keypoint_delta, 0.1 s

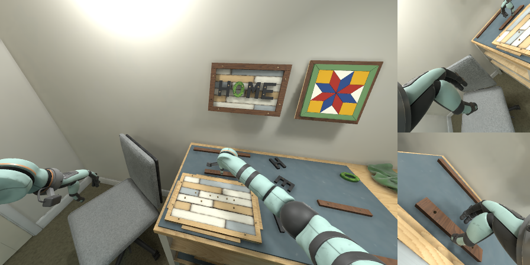R 129 580 519, 0 100 0, 20 0 98, 36, tips 13 15 104, 18 63 105, 3 64 105. L -369 413 275, 0 100 0, -17 0 -98, 41, tips 13 -12 105, 18 -66 105, 3 -66 106. Base. Head 0 27. Camera 620, 0 54 84, 100 0 0

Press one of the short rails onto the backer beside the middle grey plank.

R499490492499499496501499504t500499500i500499500m500500500 L500500499500499496501499505i500500500 B500500500 E500500
